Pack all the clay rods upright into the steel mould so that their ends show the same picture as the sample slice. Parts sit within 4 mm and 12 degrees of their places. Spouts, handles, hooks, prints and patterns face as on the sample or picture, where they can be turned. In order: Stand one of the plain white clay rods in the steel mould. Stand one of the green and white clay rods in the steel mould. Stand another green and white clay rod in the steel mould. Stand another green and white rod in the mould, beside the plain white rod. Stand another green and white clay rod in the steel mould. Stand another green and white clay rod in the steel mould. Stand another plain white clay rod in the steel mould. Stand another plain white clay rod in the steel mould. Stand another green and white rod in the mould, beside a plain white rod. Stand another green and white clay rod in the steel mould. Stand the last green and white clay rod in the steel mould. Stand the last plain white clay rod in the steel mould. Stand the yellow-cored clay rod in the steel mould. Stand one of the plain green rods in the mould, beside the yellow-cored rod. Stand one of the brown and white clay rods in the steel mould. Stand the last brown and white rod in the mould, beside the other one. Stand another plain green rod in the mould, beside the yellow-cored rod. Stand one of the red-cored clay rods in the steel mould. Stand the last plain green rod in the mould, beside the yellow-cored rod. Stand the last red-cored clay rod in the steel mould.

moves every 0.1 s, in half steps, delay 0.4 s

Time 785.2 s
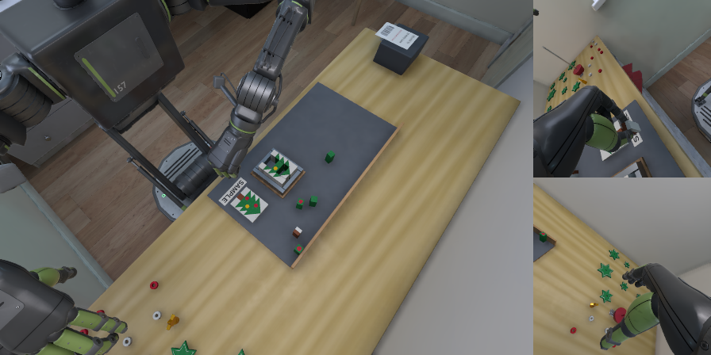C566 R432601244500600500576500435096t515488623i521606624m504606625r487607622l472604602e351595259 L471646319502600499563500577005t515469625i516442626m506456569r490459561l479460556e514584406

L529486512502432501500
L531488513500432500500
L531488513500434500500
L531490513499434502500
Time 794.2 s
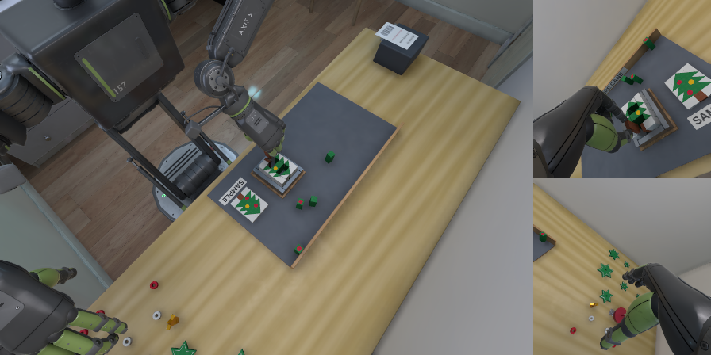C566 R432602244500600500576500435096t515488623i521606624m504606625r487607622l472604602e351596259 L494642327514598516424501565004t515468624i516441626m507456569r490459561l478460555e503561397

L500510503
L500508503
L499502502
L497500500
L496500502499500502500
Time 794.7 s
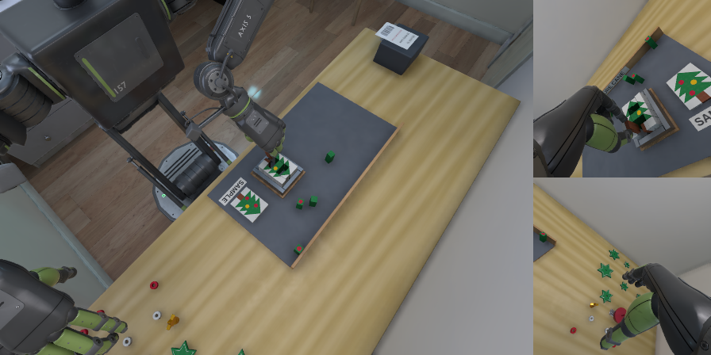C566 R432602244500600500576500435096t515488623i521606624m504606625r487607622l472604602e351596259 L495643327516597516422502563004t515468624i516441626m507456569r490459561l478460555e503561395

L500502506492500506500
L506504511485500511500
L509510514483500514500
L507516514483500514500
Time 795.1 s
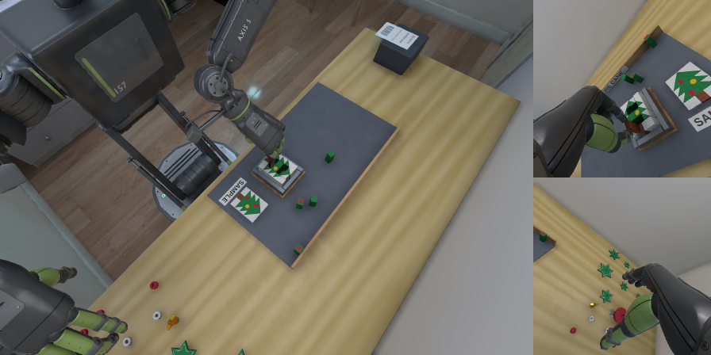C566 R432602244500600500576500435096t515488623i521606624m504606625r487607622l472604602e351596259 L494644327516597516422502563004t515468624i516441626m507456569r490459561l478460555e503562395

L504522511487500512500
L502524507491500508500
L500526506e509514505
L499524504499500502500
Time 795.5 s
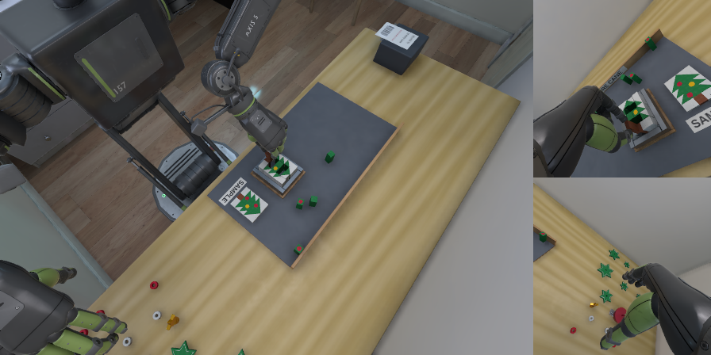C566 R432601244500600500576500435096t515488623i521606624m504606625r487607622l472604602e351596259 L495646328506600504422502563004t515468624i516441626m507456569r490459561l478460555e508566403

L497514503
hold
L500498503
L500498503
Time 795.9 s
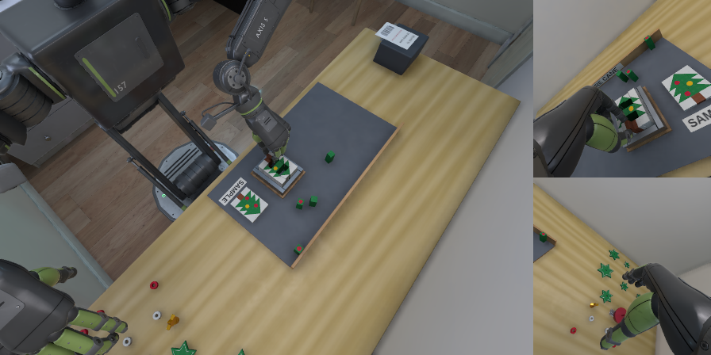C566 R432602244500600501576500435096t515488623i521606624m504606625r487607622l472604602e350595259 L496652329503600500422502563004t515468624i516441626m507456569r490459561l478460555e510570405

hold
hold
L500500503t501498499i500503499
L500502503t500501500i500501500
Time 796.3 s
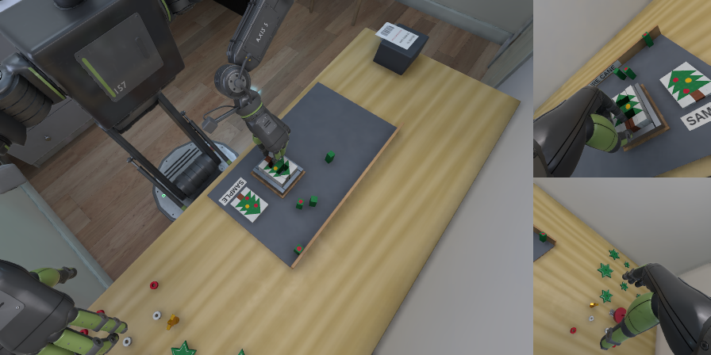C566 R432602244500600500576500435096t515488623i521606624m504606625r487607622l472604602e350595259 L495653329502600500422502563004t515468624i516441626m507456569r490459561l478460555e510571405

L500502503t500502500i500498500
Lt500504500i500495500
hold
L499494502t500501500i499495500m500500501r500500501l500500501
L499486502500504500500t500499500
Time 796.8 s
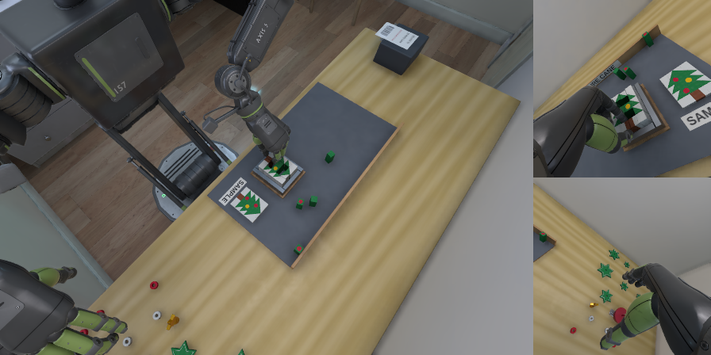C566 R432602244500600500576500435096t515488623i521606624m504606625r487607622l472604602e350595259 L496653329502600500422502563006t515469624i516440626m507456569r490459561l478460555e510571405

L500480503500508500500i499499500m500500502r500500502l500500502
L503470500499514502500m500500502r500501503
L508464497499520502500m500500502r500501503
L516464488500522500500m500500502r500500502l501500501
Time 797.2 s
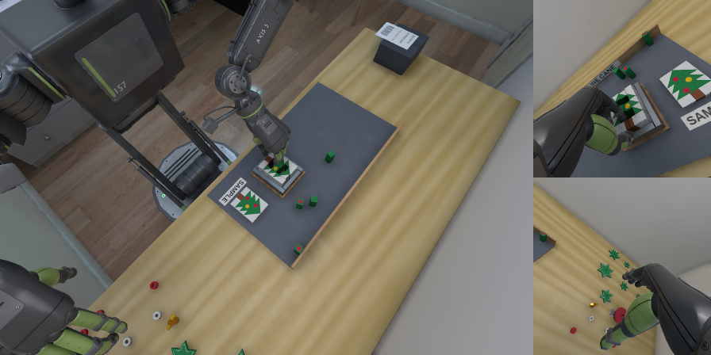C566 R432602244500600500576500435096t515488623i521606624m504606625r487607622l472604602e351595259 L495652329502600500423502564011t515472624i515435626m507456569r490459561l478460556e510571405

L521474482500522500500m500500502r500500502e498488517
L516488485499518502500
L509500492499514502500m499500502l500501501
L503504500
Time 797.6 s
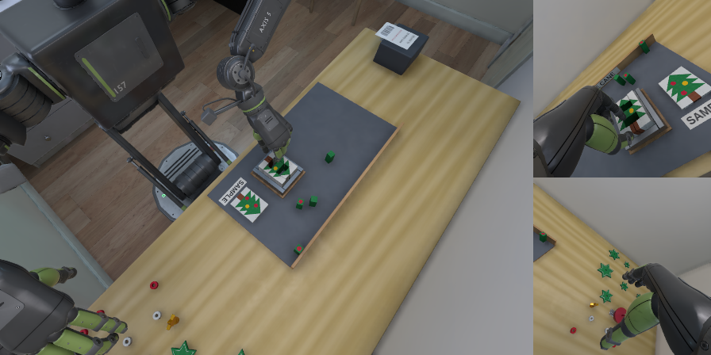C566 R432602244500600500576500435096t515488623i521606624m504606625r487607622l472604602e351595259 L497647328502600500431501572011t515471624i515434626m507456571r490460564l478460558e510568411

L502502504500502500500m500500501
hold
hold
hold
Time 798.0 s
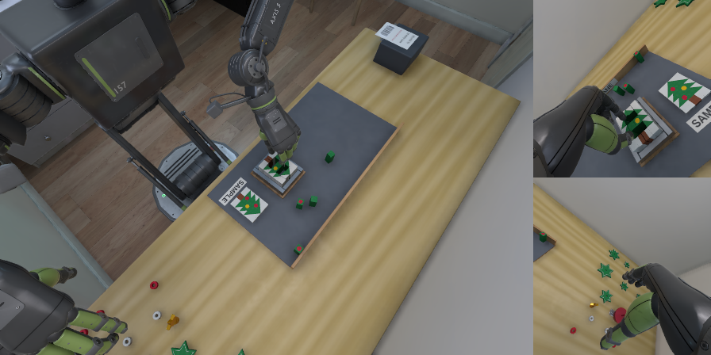C566 R432602244500600501576500435096t515488623i521606624m504606625r487607622l472604602e351595259 L500645325501600500440501580011t515471624i515434626m506456574r490460566l479460559e510568412

Lt500504501i500495501
Lt499517503i499481502
Lt500530501i500469500
Lt500534498i500468497
Lt501525496i501479496
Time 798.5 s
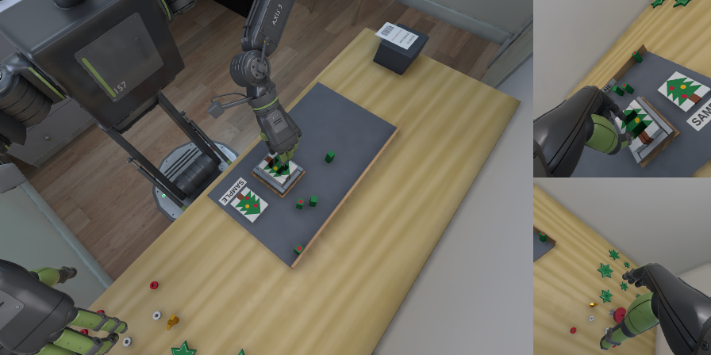C566 R432602244500600500576500435096t515488623i521606624m504606625r487607622l472604602e350595259 L500645325501600500440501580012t515472624i515433626m507456574r490460566l478461559e510568412

Lt500513497
hold
hold
hold
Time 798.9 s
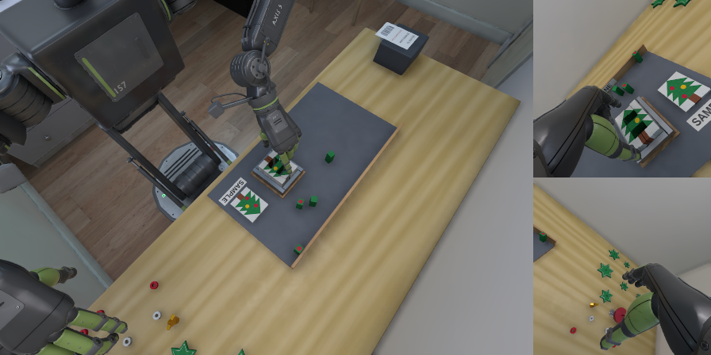C566 R432602244500600500576500435096t515488623i521606624m504606625r487607622l472604602e350595259 L500645325501600500440501580068t515510624i515396624m506456574r490460566l478461559e510568412

hold
L505498497500502500500t500485501i500516500
L512500489500508500500t500484500i500518498
L523504477500518500500t500487498i500515494
L532508467500526500500t500491493i501514484
L537512461500536500500t501489485i501511486
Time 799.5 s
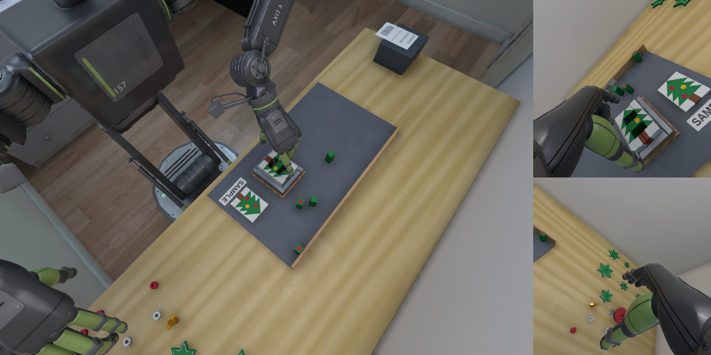C566 R432602244500600500576500435096t515488623i521606624m504606625r487607622l472604602e350595259 L500645325501600500440501580070t515511623i515395624m506456574r490460566l478461559e510568412

L540512460500544500500t501490486i501510491
L540512460498546499500t501489490i501509498e504522480
L541512459498546499500t501489496i501510500e507536474
L541514459498548499500t501491498i501505500
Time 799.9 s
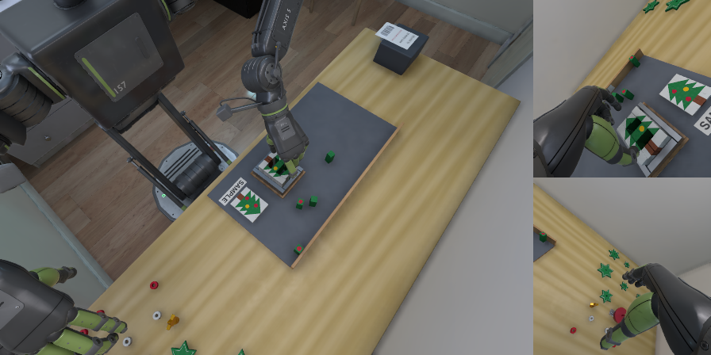C566 R432602244500600500576500435096t515488623i521606624m504606625r487607622l472604602e350595259 L505647318501600501453500588038t515492620i516421613m506456574r490460566l478461559e511571410

L540516460498548499500t500497499i500501499
L537518463498542499500t499502499i500501499m500500498r500500498l501500499
L532518467498536499500t500499500i500502500m499500500r500501500l501500501
L521516479498526499500t500497500m500500501r500500501
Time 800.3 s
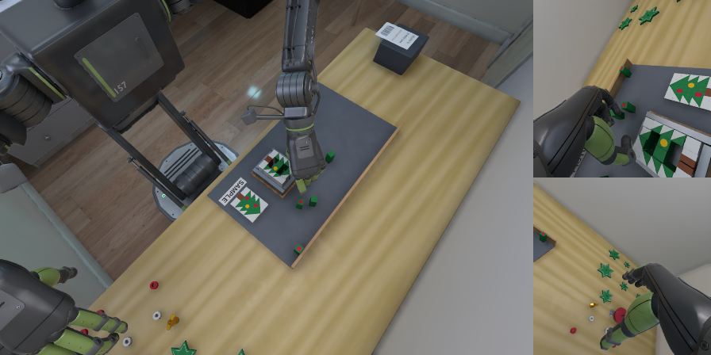C566 R432602244500600500576500435096t515488623i521606624m504606625r487607622l472604602e350595259 L514650309501600501485499599018t517478607i517433608m506456574r490460566l478461559e513580405

L511512491498516499500t501496500m500500501r500500501l500500501
L504504498498508499500t500499500i500501500
Lt500499499i500503499m500500498r500500498l500500498
Lt500500499i500501500m499500500r500500499l500500499
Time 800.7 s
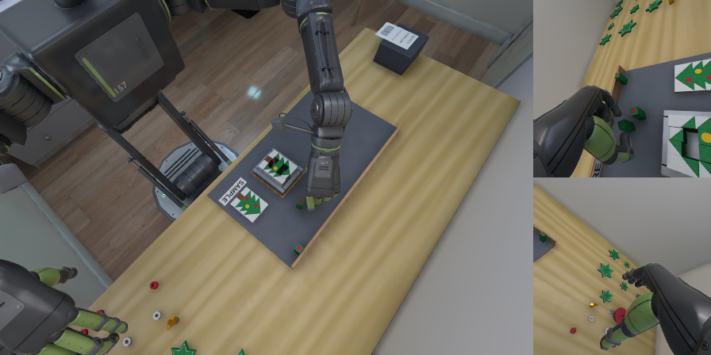C566 R432602244500600500576500435096t515488623i521606624m504606625r487607622l472604602e350595259 L522655300501600500516500599014t517475606i517434608m506456574r490460566l479461560e513593397

Lt500498499i500502499m500500498r500500498l500500499
Lt500500501i500500501m500500501r500500501l500500501
Lt500499500i500501499m500500499r500500499l500500499
Lt501499501i500499500m500500502r500500501l500500501
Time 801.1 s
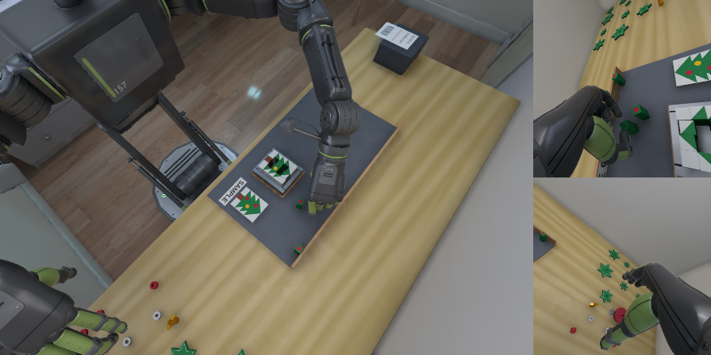C566 R432602244500600500576500435096t515488623i521606624m504606625r487607622l472604602e350595259 L522655300501600499520500598010t517472605i518436607m506457573r490460565l479461559e513595396

L500496503
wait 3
L499504502
L497508500
L499508502
L499506502
hold
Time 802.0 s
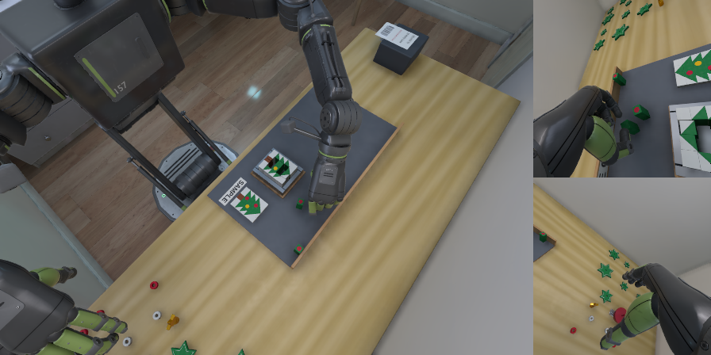C566 R432602244500600500576500435096t515488623i521606624m504606625r487607622l472604602e350595259 L522656299501600499520500598010t518471606i518435607m506457574r490460566l478461560e513595396

hold
L500498503
hold
Lt499495500i500504501
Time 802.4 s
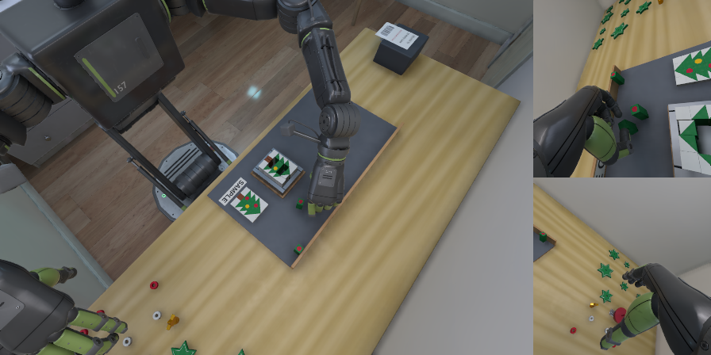C566 R432602244500600500576500435096t515488623i521606624m504606625r487607622l472604602e350595259 L522657299501600499520500598010t518471606i518435607m506457574r490460566l478461560e512596395

L500500503
L499502504t500496500i501505500
L499502504i501506500
Li501506500
Lt500501499i500502499m500500499
Lt500497497i500503497m500500497r500499498l501500498
Lr500500497
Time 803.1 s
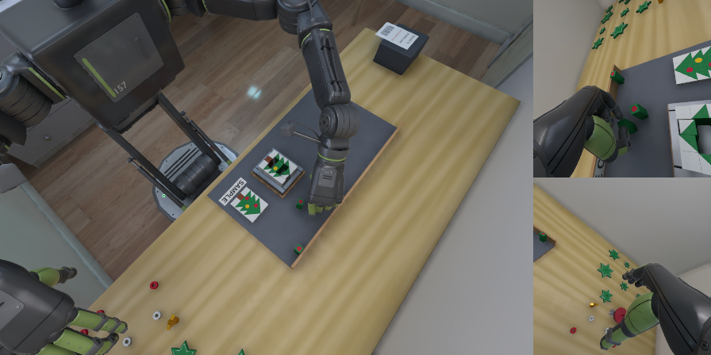C566 R432602244500600500576500435096t515488623i521606624m504606625r487607622l472604602e350595259 L522658299501600499520500598003t517467607i518440609m506457574r490460566l478461560e513597395

Lt501494498i501505498m500500497r500500497l501499497
L499494502m500500497r500500497
L499492502m500500497r500500497l501500498
L499486502502496501500m500500497r500500497l500500498
